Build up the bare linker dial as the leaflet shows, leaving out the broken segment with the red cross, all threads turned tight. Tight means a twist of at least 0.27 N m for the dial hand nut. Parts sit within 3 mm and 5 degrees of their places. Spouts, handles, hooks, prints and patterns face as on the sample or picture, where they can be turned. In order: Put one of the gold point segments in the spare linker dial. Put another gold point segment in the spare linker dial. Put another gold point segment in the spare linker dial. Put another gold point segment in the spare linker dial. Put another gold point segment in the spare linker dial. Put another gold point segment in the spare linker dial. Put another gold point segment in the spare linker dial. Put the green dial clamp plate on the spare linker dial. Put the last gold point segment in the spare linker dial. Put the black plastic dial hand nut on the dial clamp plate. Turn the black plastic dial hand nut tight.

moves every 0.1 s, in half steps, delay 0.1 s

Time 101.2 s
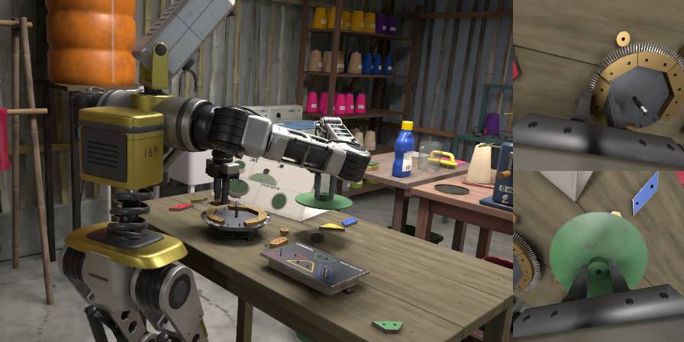C513 R557603617500600500598500519034e559559545 L478614627500600500567500426025e415541656

hold
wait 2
L500502500
L500504500
L498510499500502500500
L498514499
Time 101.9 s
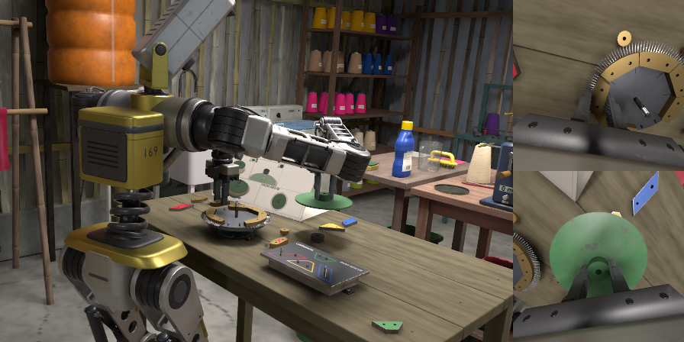C513 R557603617500600500598500519034e559559545 L478615627500600500567500426025e415541656

L500516500
L500514500
L500512500
L500506500
L500502500
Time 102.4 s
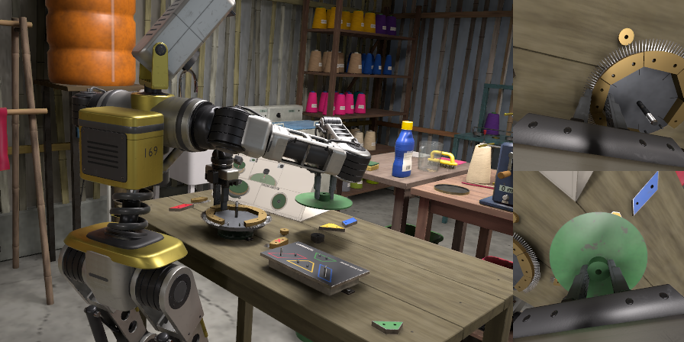C513 R557603617500600500598500519034e559559545 L478619627500600500567500425025e415543656

hold
hold
L498500499500500500517
hold
L500500500
hold
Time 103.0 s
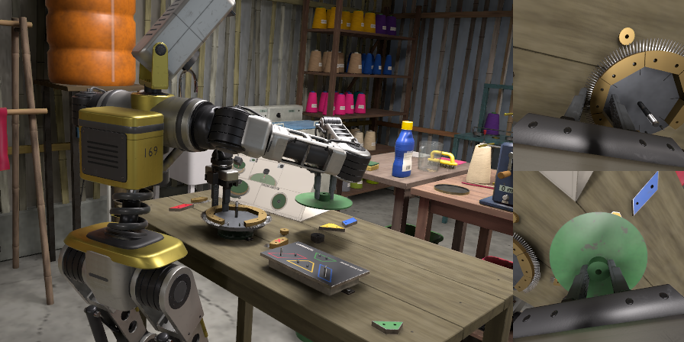C513 R557603617500600500598500519034e559559545 L478619627500600500566500425042e415544656

hold
hold
L500494500
L499484502
L495466509
L491456522500500500507
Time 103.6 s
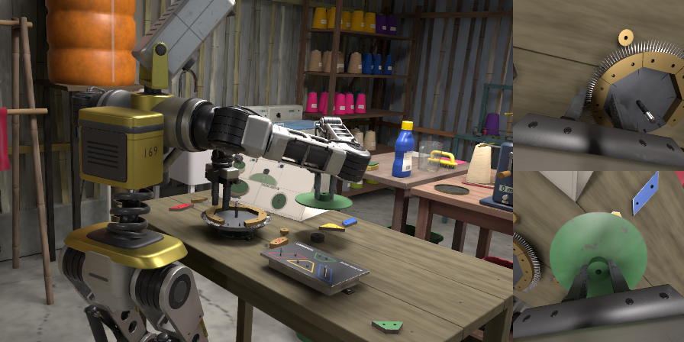C513 R557603617500600500598500519034e559559545 L478617627500600500566500425042e415543656

L482466553
L468484582
L461500605
L457510614
L456514616500498500500
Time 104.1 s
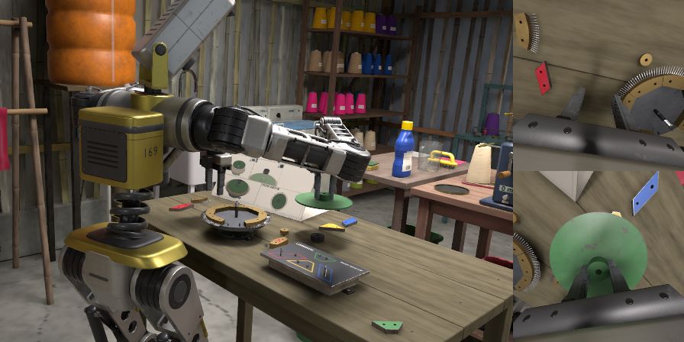C513 R557603617500600500598500519034e559559545 L471611648500600500566500425049e403539659

L455512618
L455512618
L457514614
L462516603
L469520587
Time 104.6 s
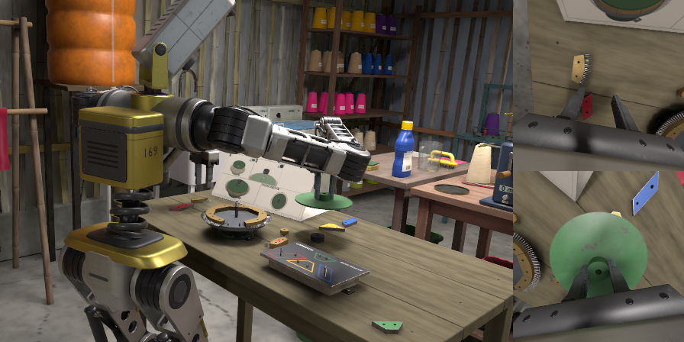C513 R557603617500600500598500519034e559559545 L459615680500600499567500426049e392542660

L481528555
L492532527
L498524508
L499512502
hold
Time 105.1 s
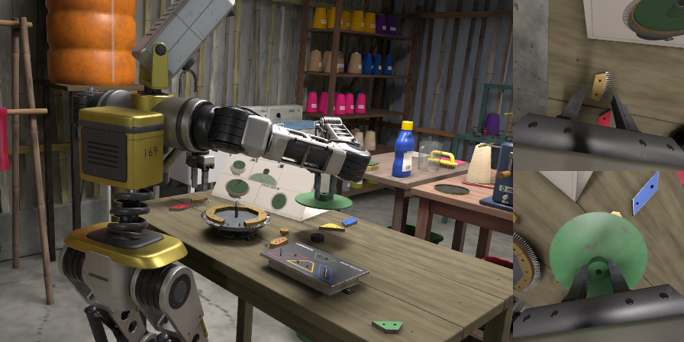C513 R557603617500600500598500519034e559559545 L455622690500600500567500426049e392547660

hold
hold
L501506498
L501512498
L500522500
L502530501500502500500
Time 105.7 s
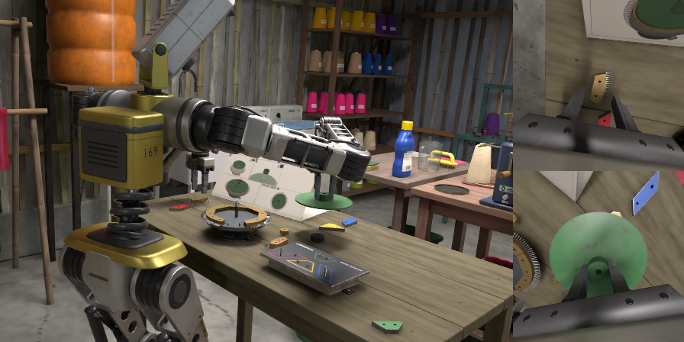C513 R557603617500600500598500519034e559559545 L455624690500600500567500426049e393548660

L500534500
L500532500
L500524500
L500514500
hold
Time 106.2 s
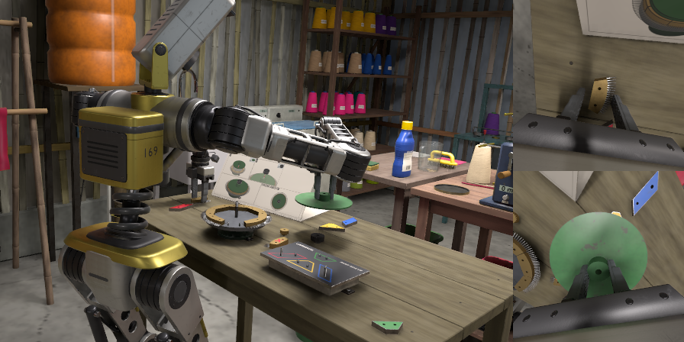C513 R557603617500600500598500519034e559559545 L455632690500600500566500425049e395552660

L500500500
L500500500
hold
L500500500500500500460
L500500500500500500460
L500500500500500500460
L500500500500500500490
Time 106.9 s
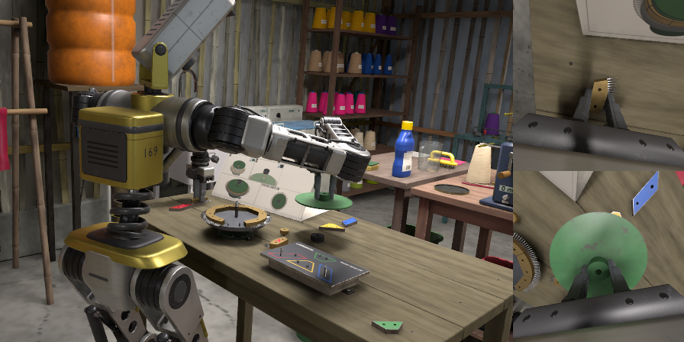C513 R557603617500600500598500519034e559559545 L455632690500600500566500425025e395552660

L500500500500500500490
L500500500500500500490
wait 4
L500496500
L501488498
L502472494
L504456489500502500500e491470503
L511442470500508500500
L520434448500514500500
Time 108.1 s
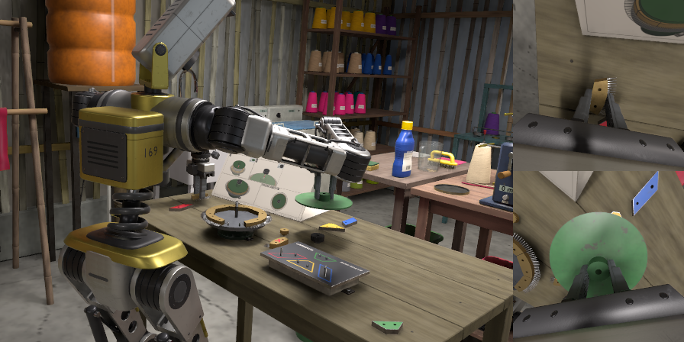C513 R557603617500600500598500519034e559559545 L456627689500600500566500425025e393549660

L529436425500518500500
L537442407500522500500
L541450395498522499500
L542458390498520499500
L543464386500520500500
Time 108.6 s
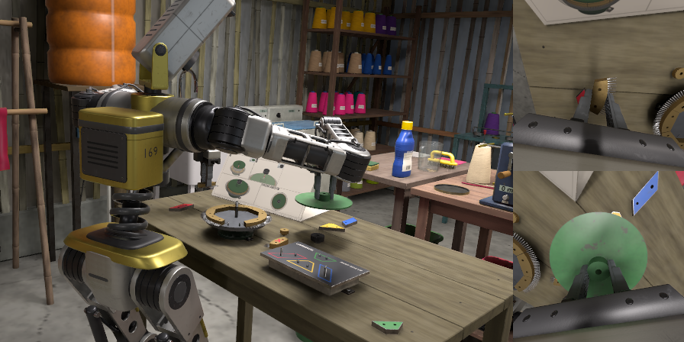C513 R557603617500600500598500519034e559559545 L464611668500600500552500414025e394540660

L543468386500518500500e552476493
L543472386498518501500e562480490
L542474383498520499500e567482485
L542480383500526500500
L542486383500530500500
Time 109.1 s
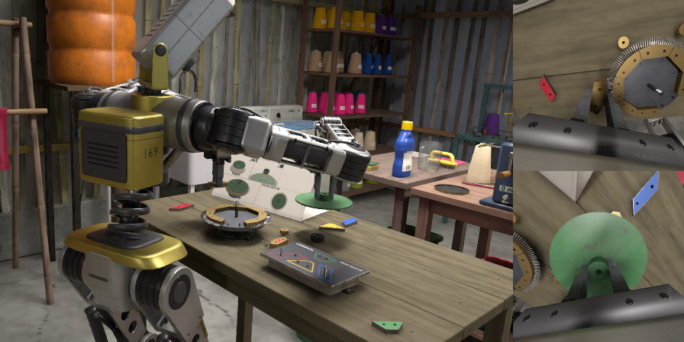C513 R557603617500600500598500519034e559560546 L475602636500600500535500406025e408534658

L540496383498532499500
L538506384498534499500
L537520392500532500500
L533530406500526500500
L524538428498520499500
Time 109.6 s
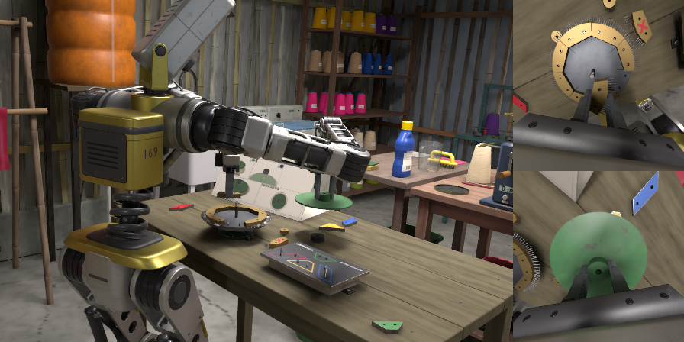C513 R557603617500600500598500519034e559560546 L486603604499600500506500400025e431535648

L517542453499514498500
L510536476
L503528490500502500500
L501516498
L500508500
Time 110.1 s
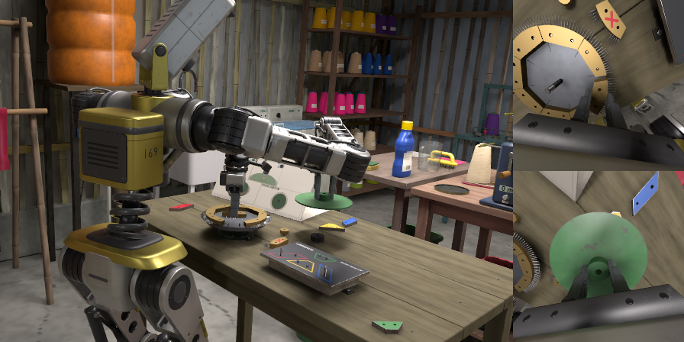C513 R557603617500600500598500519034e559560546 L490613592500600500495500400025e440541642

hold
hold
hold
L500502500
L500504500
L500510500
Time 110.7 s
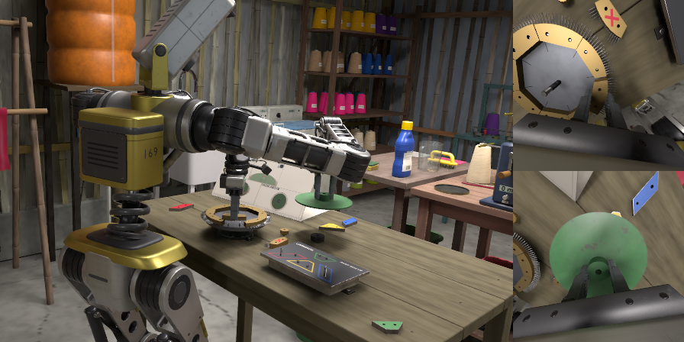C513 R557603617500600500598500519034e559560545 L490614592500600500494500400025e441542641

L500514500
L500516500
L498518499
L498522501
L498524501
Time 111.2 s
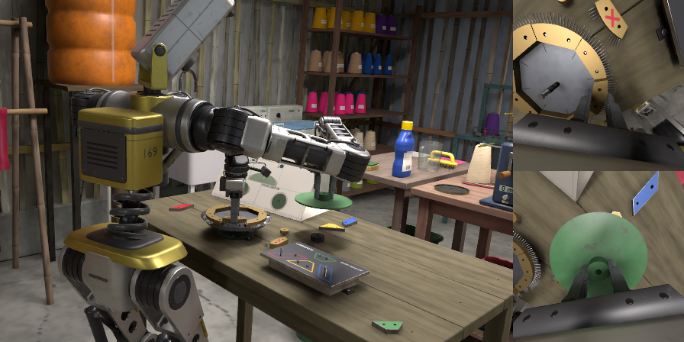C513 R557603616500600500598500519034e559560545 L491616592502600501495501400025e441543641

hold
hold
L498514501
L498506501
L500504500
hold
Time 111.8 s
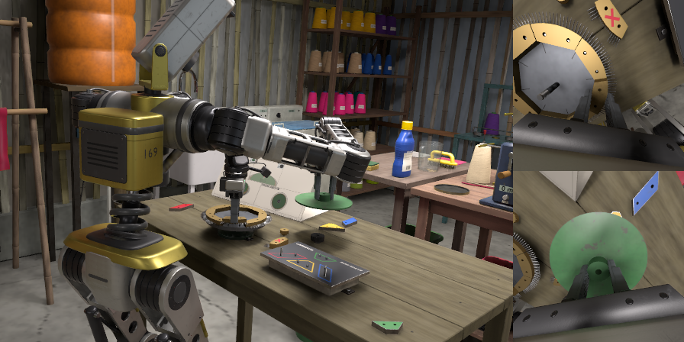C513 R557603616500600500598500519034e559560545 L491616592501600500494500400025e441543641

L498506501
L494506500
hold
hold
L496504501
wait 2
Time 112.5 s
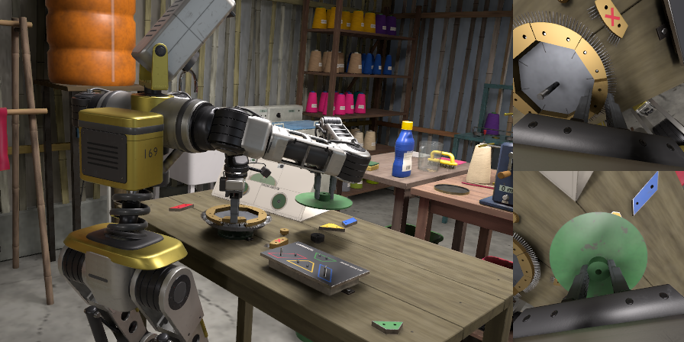C513 R557603617500600500598500519034e559560545 L490616592501600500494500400025e441543641

L502504501
L504504499
hold
L499506498
L494506498
L492506500
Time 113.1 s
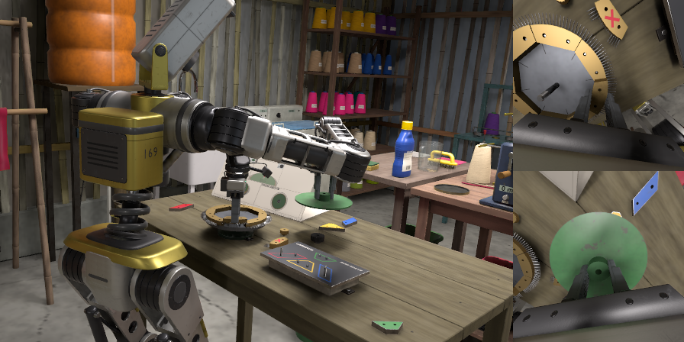C513 R557603617500600500598500519034e559560546 L491616592501600500495500400025e441543641

L491504501
L491504501
hold
L498502501
hold
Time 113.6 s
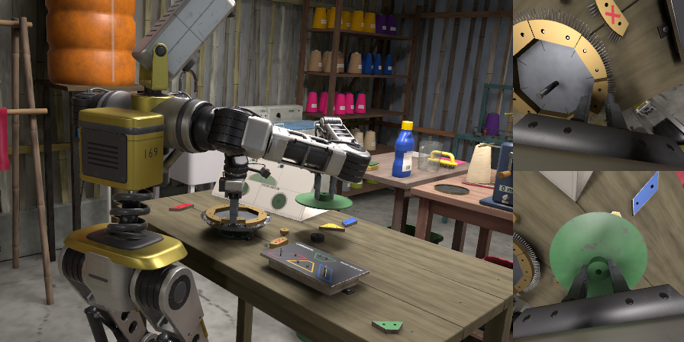C513 R557603616500600500598500519034e559560545 L490617592500600500494500400025e440543642

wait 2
L498506501
L498510499
L498512499
L498508499
L498504499
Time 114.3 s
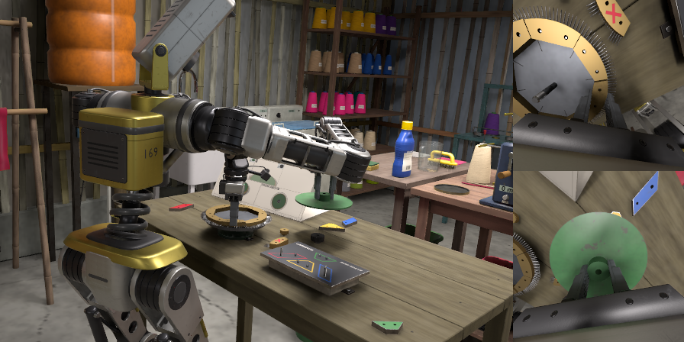C513 R557603617500600500598500519034e559560545 L490619592500600500494500400025e441544641

hold
hold
L498504499500500500517
hold
L500502500
hold
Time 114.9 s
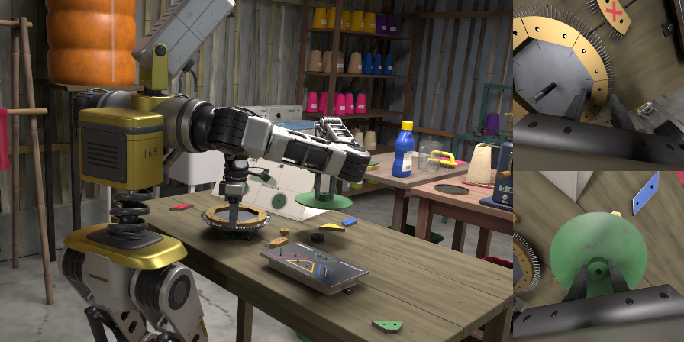C513 R557603617500600500598500519034e559560546 L490619592500600500494500400042e441545641

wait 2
R494498498 L500494500
R484498497 L498488501
R464498493 L494474505
R445496489 L488462511500498500500
R426496488 L468458528500494500500
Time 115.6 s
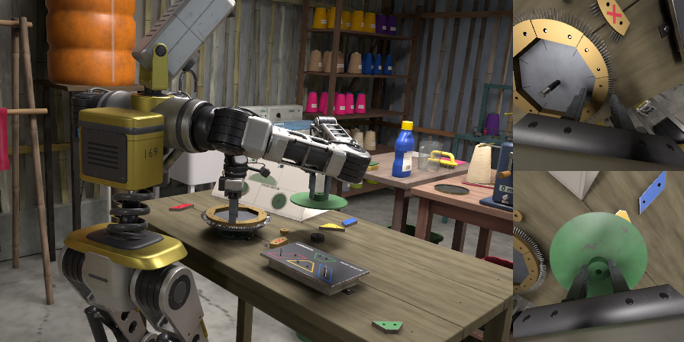C513 R552603616500600500598500519034e559560545 L489615593500600500495500400042e440543642

R416496487 L450462547500490500500
R410496485 L429474566500486500500
R413496484 L417484579500484500500
R423496487e497496518 L410488583500482500500e383478548
R436496491e499488518 L407490586499482502500
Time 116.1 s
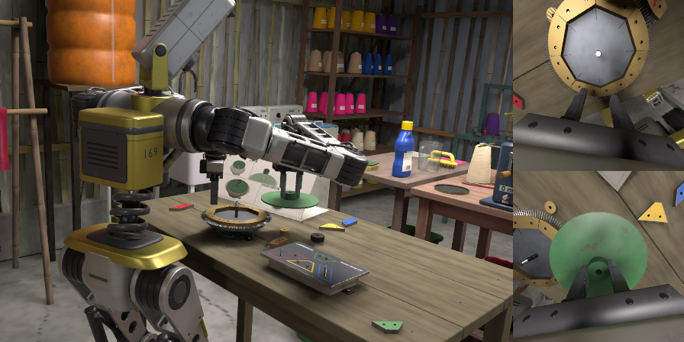C513 R531602612500600500598500519034e558563547 L474607607500600500505500400042e421536654

R458496493e498496514 L408490587499482502500
R478498495e497500510 L408492587500482500500
L409492585502484501500
L412490582501484502500
R500500500 L424492571499486502500
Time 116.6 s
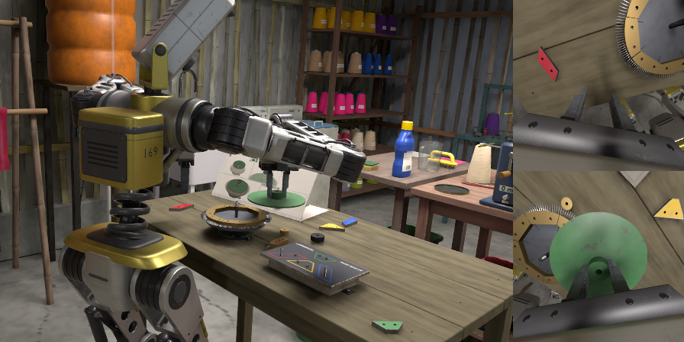C513 R521602610500600500598500519034e558561550 L447604633501600500523500403042e385533660

L441494555500488500500
L468496530
L491498510501498502500
R502498501
hold
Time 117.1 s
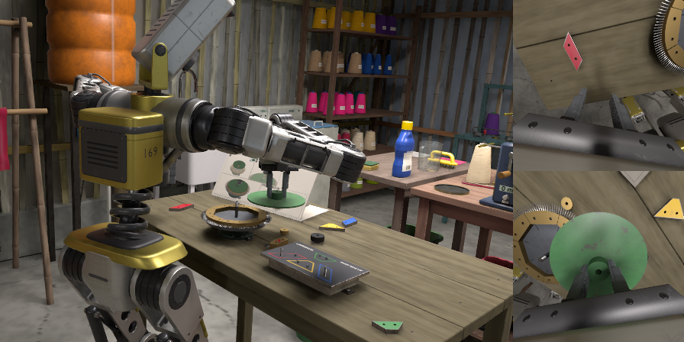C513 R521602610500600500598500519034e558561550 L437603643500600500530500405042e367534656

R498498501
R489498501 L494500505
R477498501 L491500508500498500500
R451498502e493494529 L494500506
R428500503e488490545
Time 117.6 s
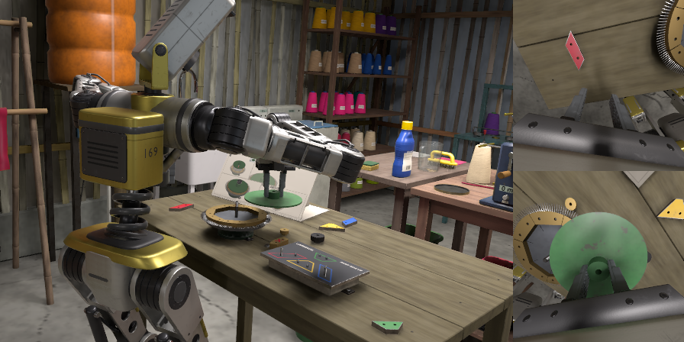C513 R517602611500600500598500519034e557562552 L435603644500600500531500405042e366534656

R415498505e482486557
R411498504e477486562
R422502503e472494558
R436504503
R461508503
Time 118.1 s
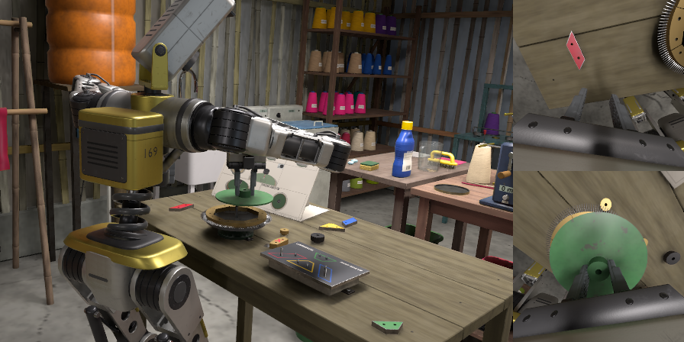C513 R495602612500600500598500519034e552559567 L435603644500600500531500405042e366534656

R485512502
R498516499
R500514500
R500508500
R500504500
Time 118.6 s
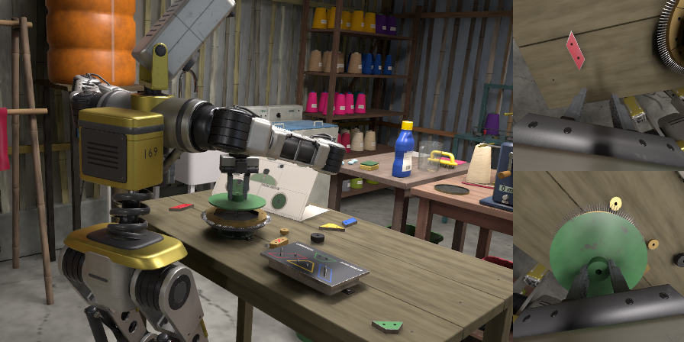C513 R492606612500600500598500519034e549561570 L435603644500600500531500405042e366534656

hold
hold
hold
R500502500
R500508500
R500516500
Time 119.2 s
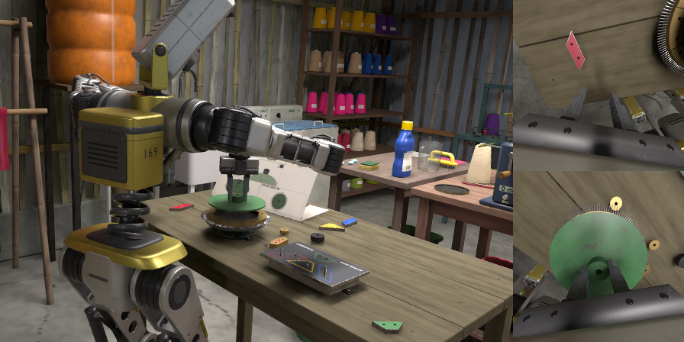C513 R491607612500600500598500519034e549562570 L435603644500600500531500405042e366534656

R500520500
R500516500
R500512500
R500514500
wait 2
R498508501
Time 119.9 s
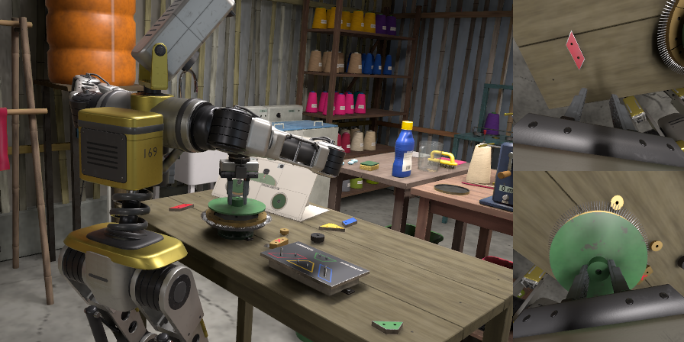C513 R491609612500600500598500519034e549563569 L435603644500600500531500405042e366534656

R493504502
R494502500
R496502501
hold
hold
R500502500
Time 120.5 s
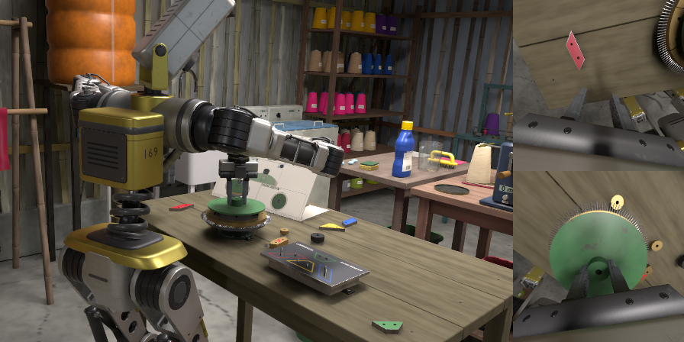C513 R491609612501600499598500519034e548563570 L435603644500600500531500405042e366534656

R504502499
hold
hold
hold
R502502501
R500504500
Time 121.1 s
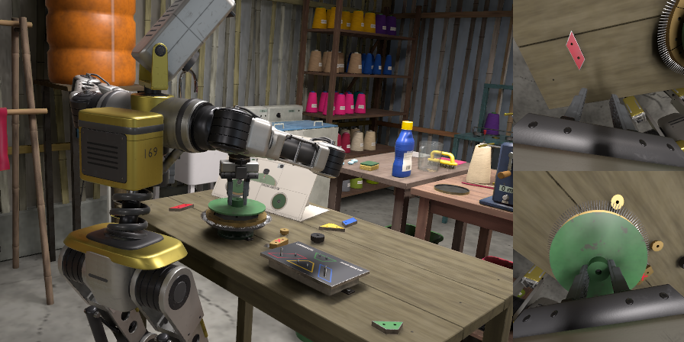C513 R492610612500600500598501519034e549563569 L435603644500600500531500405042e366534656

R499506502
R498506501
hold
hold
hold
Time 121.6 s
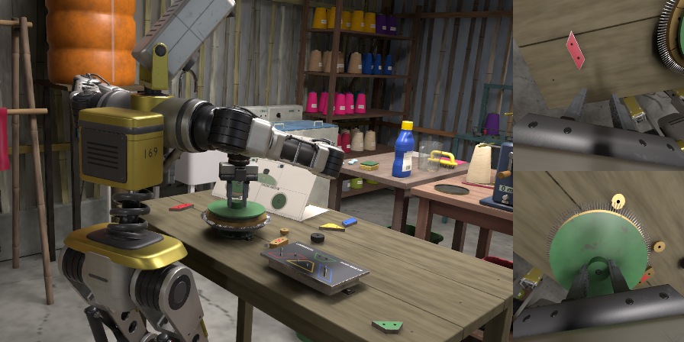C513 R491611612500600500598500519034e549564569 L435603644500600500531500405042e366534656

R500500500
R500504500
R500512500
R500514500
R500512500
R500508500
